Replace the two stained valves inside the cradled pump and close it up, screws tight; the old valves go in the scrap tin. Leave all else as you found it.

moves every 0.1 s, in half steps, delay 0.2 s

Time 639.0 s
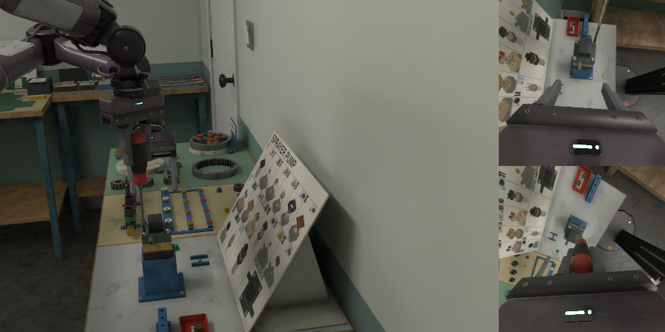C519 R445588515500600499432499427029e407500448 L446616545510582443402500482079e372544621

R499498497500386500500
R499498497500386500500e484490510
R499498497500386500500e497500503
R499498497500386500500e504504501
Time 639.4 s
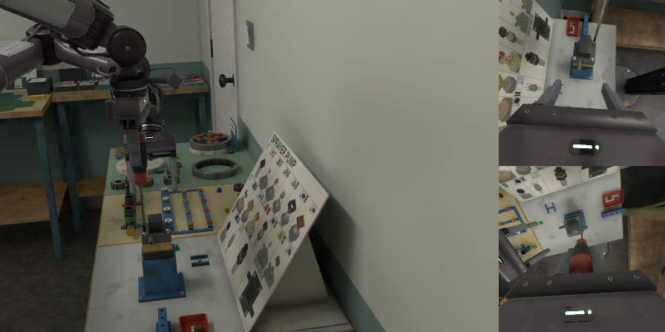C519 R445588514501600499512499401029e400495450 L445616545510582443402500482079e372544621

R499498497500384500500e504504499
R499498497500384500500e504502501
R497500497500386500500e503502503
R497498497500386500500e503502503
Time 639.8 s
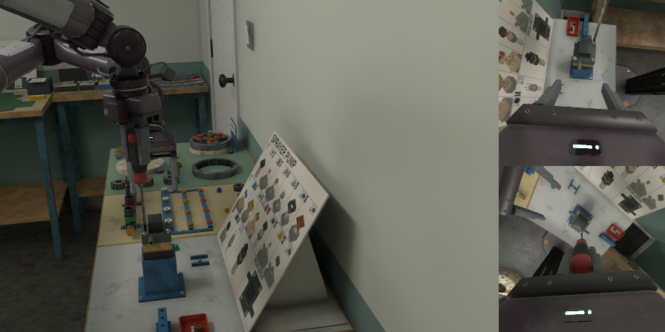C519 R445588515501600500577499437029e399495450 L446616545510582443402500482079e372544621

R497498497500384500500e503502503
R497498497499384502500e503502505
R497500497499386502500e504504506
R498498499500386500500e504504506
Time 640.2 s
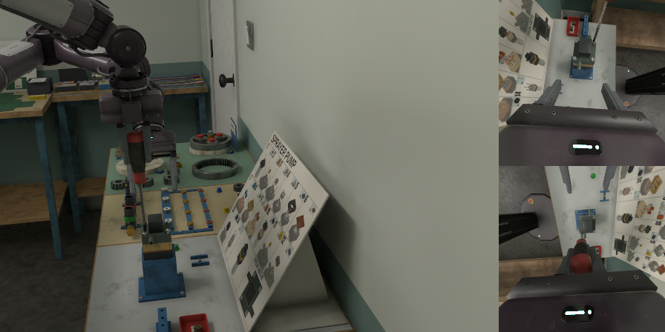C519 R445588515501600501596499530029e399495449 L445616545510582443402500482079e372544621

R498498499500394500500
R497498497500434500500
R497498497500476500500
hold
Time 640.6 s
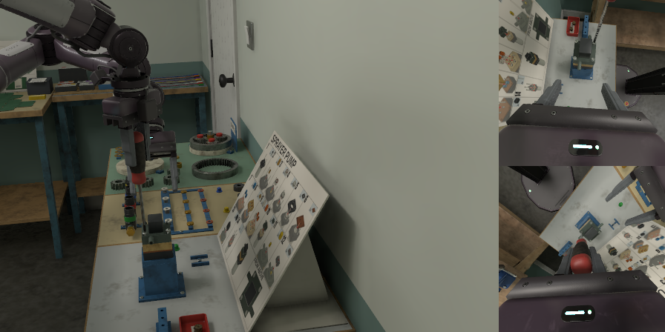C519 R445588515500600500546500589029e399495450 L446616545510582443402500482079e372544621

hold
R499508497
R497514497500508500500
R497510497501548498500
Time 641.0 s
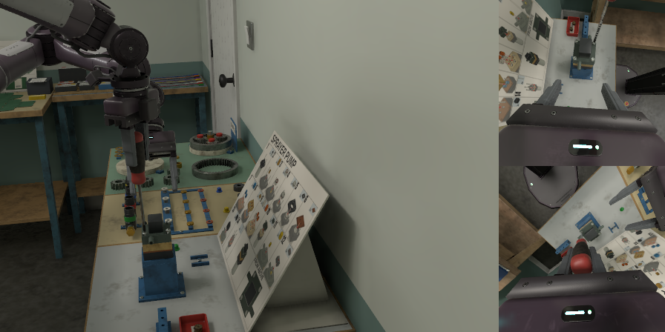C519 R445588515500600500542500591029e398494451 L446616545510582443402500482079e372544621

R497506497501592498500
R499506497502612501500
R501506498502616501500
R499506497502616501500
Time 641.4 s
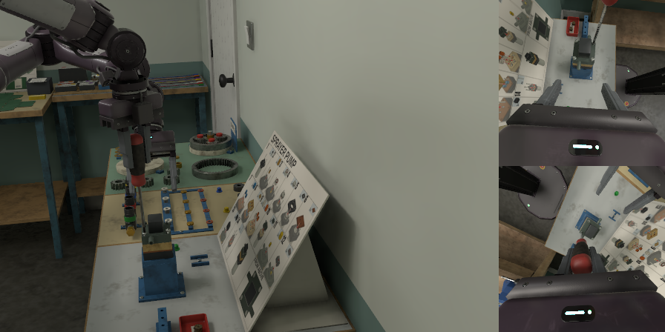C519 R445589515501600500570499571029e401496449 L445616545510582443402500482079e372544621

R499506497501616498500
R499506497501616498500
R499506497503618499500
R499506496503616499500
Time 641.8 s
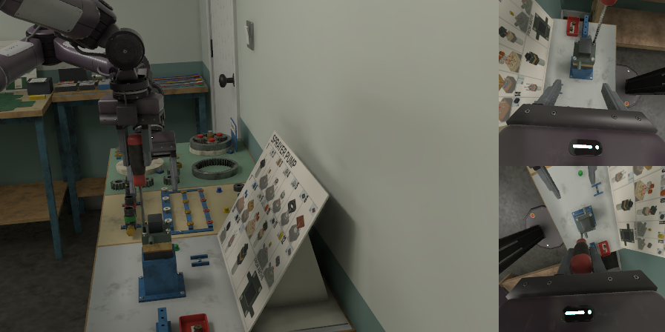C519 R445589515501600500600499492029e408501447 L445616545510582443402500482079e373544621

R499506496502616501500
R501506498500618500500e516516503
R499506497500618500500e501502509
R497506497501616498500e502504507
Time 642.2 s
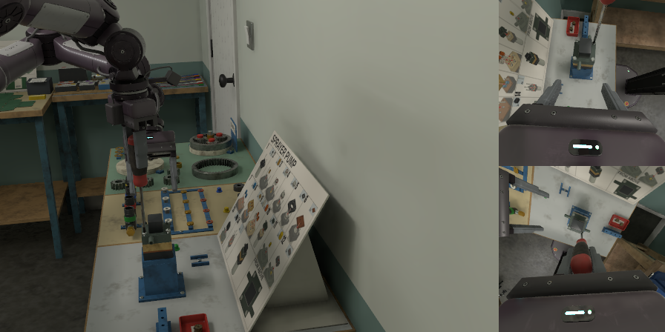C519 R445589515501600500549500413029e414506445 L445616545510582443402500482079e372544621

R497506497499616497500e503504505
R499506497500616500500e499502508
R499506496500616500500e502502507
R499506496500616500500e504506506
